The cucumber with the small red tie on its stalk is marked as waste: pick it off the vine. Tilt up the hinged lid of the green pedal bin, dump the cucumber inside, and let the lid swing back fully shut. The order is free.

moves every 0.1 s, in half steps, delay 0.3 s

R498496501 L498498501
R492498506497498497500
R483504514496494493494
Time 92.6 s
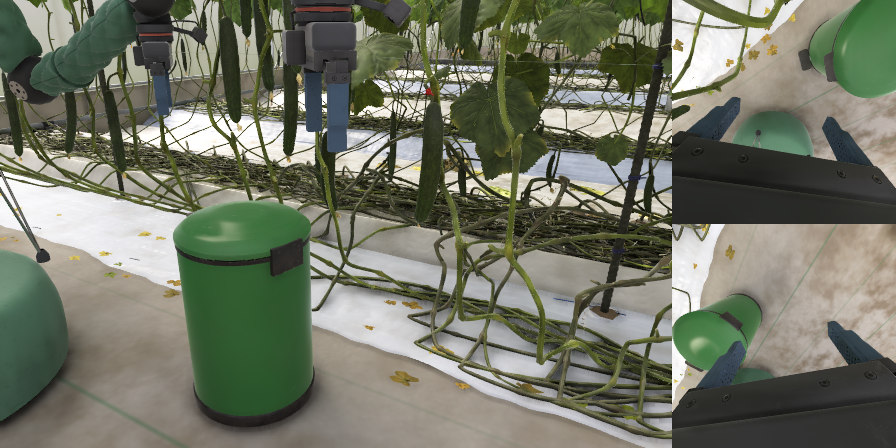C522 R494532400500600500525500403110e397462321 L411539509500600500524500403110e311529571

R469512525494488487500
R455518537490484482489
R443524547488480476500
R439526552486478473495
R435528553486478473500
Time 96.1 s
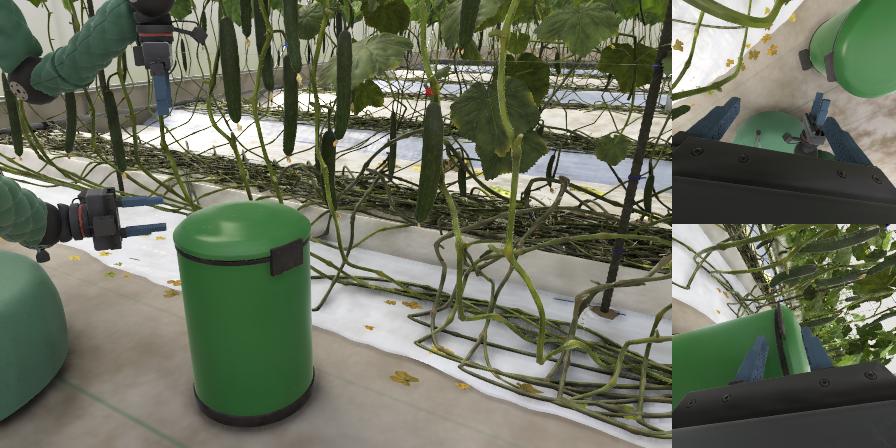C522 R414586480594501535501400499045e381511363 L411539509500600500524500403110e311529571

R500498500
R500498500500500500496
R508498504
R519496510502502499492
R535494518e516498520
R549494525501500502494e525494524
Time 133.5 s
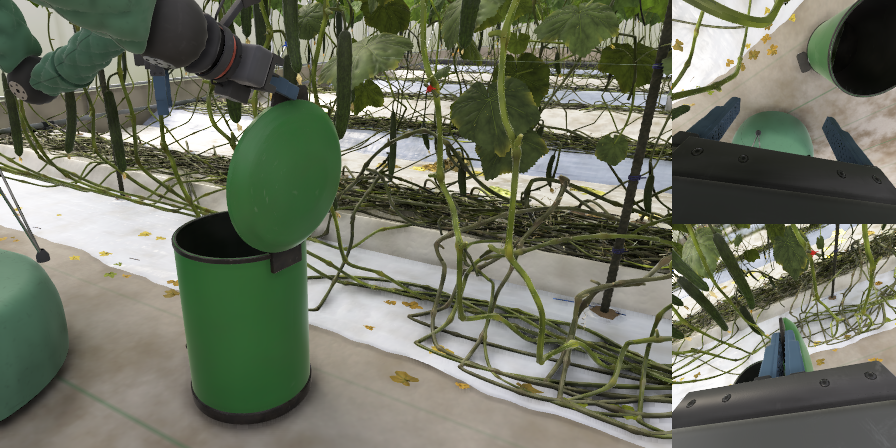C522 R481523443558542570576504435005e392444307 L411539509500600500524500403110e311529571

R438510556476504473500e528528534
R436514558476504471500e529534538
R437520559475504469500
R439526558475504469500
R442532555476504471500
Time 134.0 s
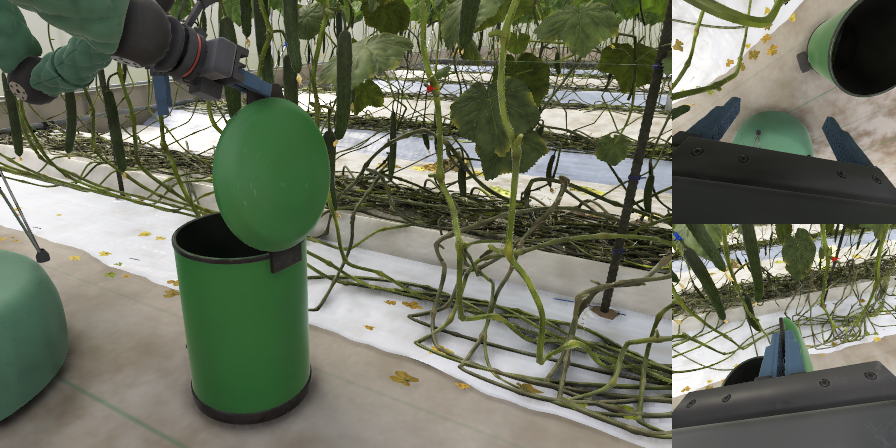C522 R467524454566541563574477437005e397446312 L411539509500600500524500403110e311529571

R445538556476504471500e525566562
R446544554475502469500e525568568
R447550552475502469500e520570569
R451554548475500469500e515570568
R454558545476500471500e510570569
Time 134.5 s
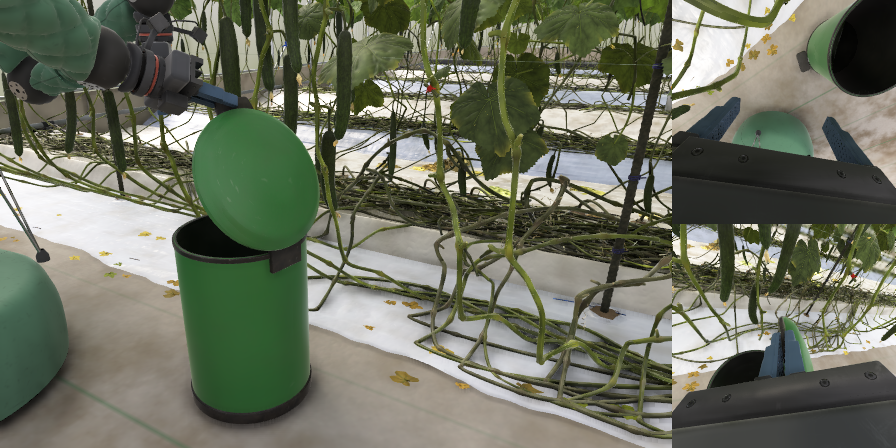C522 R452532468577536553563446444005e403459325 L411539509500600500524500403110e311529571

R457562543475500469500e504572571
R461566540473500470500e502568571
R464570535474500472500e499564571
R467574532474500472500e496562571
R470576527474500472500e492560569
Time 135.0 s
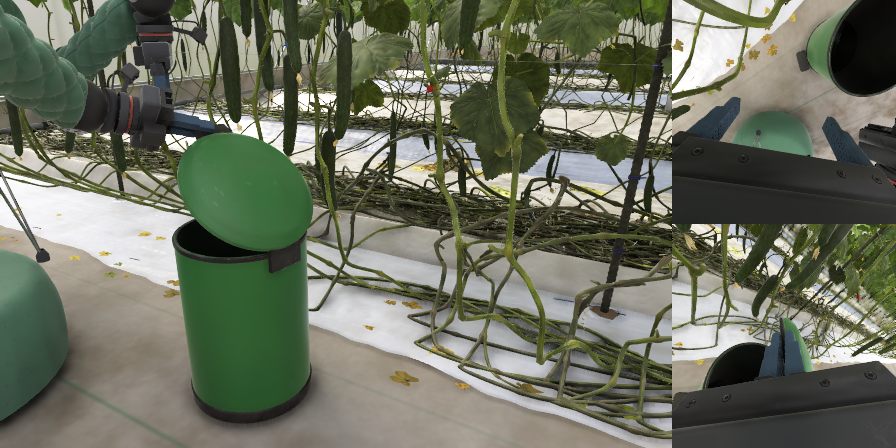C522 R440546479585525546546421459005e405477342 L411539509500600500524500403110e311529571

R473578524474500472500e489558569
R478580521474502472500e486556568
R483582517474502472500e485554567
R486578511477500475500e483548561
R491572508478500477500e482542556
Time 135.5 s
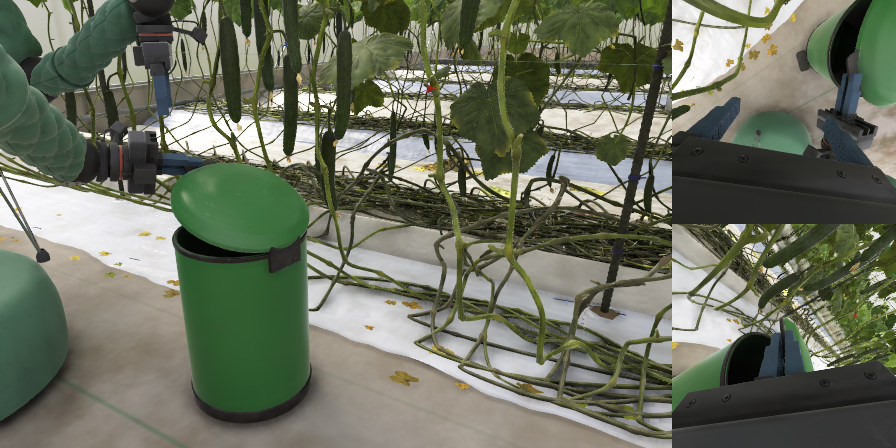C522 R432566487590513542523405479005e402492359 L411539509500600500524500403110e311529571

R495560504482502481500e484534547
R498544501487502485500e488526536
R500532500491502489500
R502520499494502492500
R502514499496502495500
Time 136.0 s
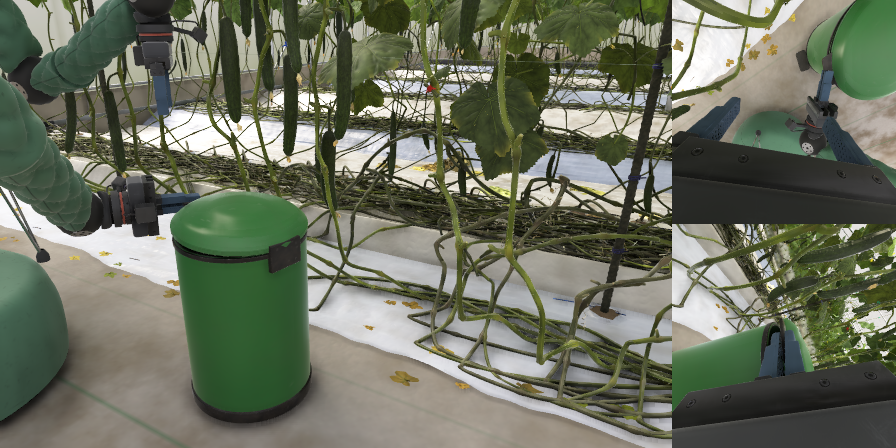C522 R429583489592502540504400496005e399502372 L411539509500600500524500403110e311529571

R502508499497502497500
R502504499
hold
hold
R503502500500500500519
